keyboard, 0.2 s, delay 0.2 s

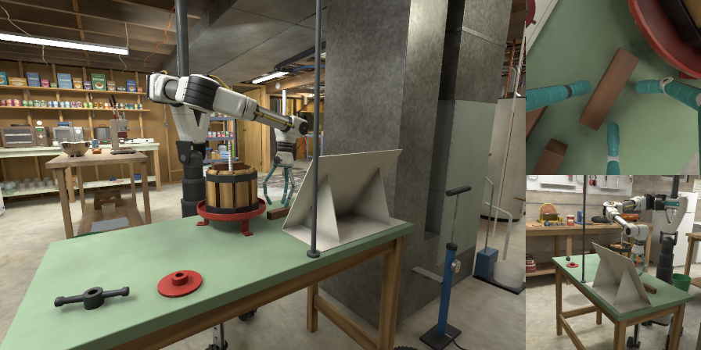R 63 288 983, -10 99 -7, -60 0 80, 60, tips 0 -36 199, 31 18 199, -31 18 199. Base. Camera 342, 0 18 98, 100 1 0

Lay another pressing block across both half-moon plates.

> a1 f8
